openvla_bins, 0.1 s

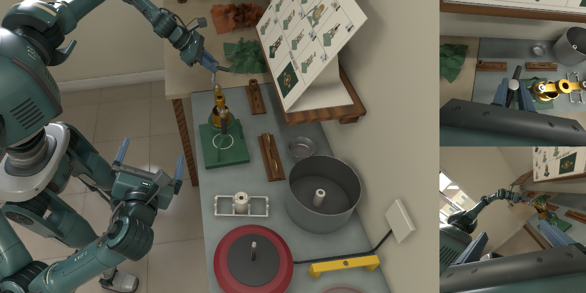R -144 15 712, 4 -68 73, 92 30 24, 110. L -19 -268 1099, 70 46 55, -9 82 -57, 21. Base. Camera 965, -6 -61 -79

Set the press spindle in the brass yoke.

128 128 128 128 128 128 255 120 133 112 126 135 135 0 128 128 128
